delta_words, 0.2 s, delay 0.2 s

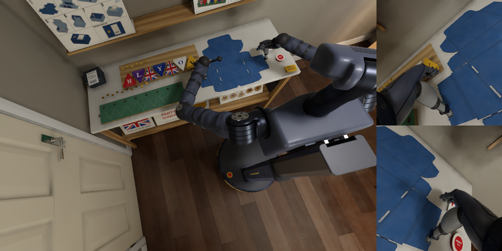R 413 999 835, 2 100 -8, -26 8 96, 96, tips 15 -12 123, 21 106 124, 4 106 125, -13 107 122, -28 104 102. L 1 998 725, 3 100 -8, 26 -8 -96, 96, tips 15 12 123, 21 -106 124, 4 -106 125, -13 -107 122, -28 -104 102. Base. Camera 1806, -10 94 32, 99 10 0

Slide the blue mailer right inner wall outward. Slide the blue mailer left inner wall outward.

R down 1 away 1 tipaway 0t500500500i500500500r500500500 L left 1 down 1 away 1 tipaway 0t500500500m500500500l500500500 B500500500
